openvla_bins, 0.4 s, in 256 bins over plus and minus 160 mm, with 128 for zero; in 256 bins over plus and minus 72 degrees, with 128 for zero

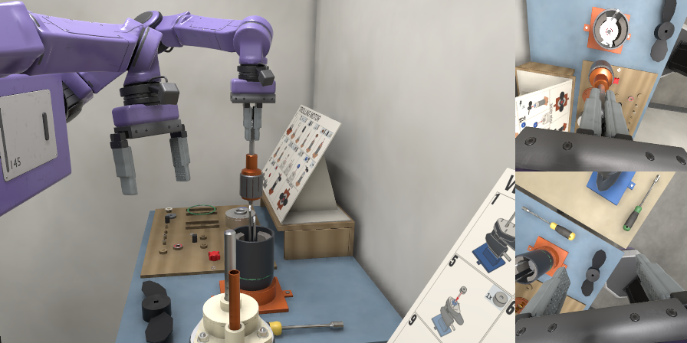R -163 14 715, 13 98 14, -66 19 -73, 94. L -13 -84 997, -2 96 26, -99 2 -15, 8. Base. Camera 535, 0 -97 -26

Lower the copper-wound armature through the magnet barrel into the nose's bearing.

128 128 128 128 128 128 255 130 125 74 128 128 128 0 128 128 128
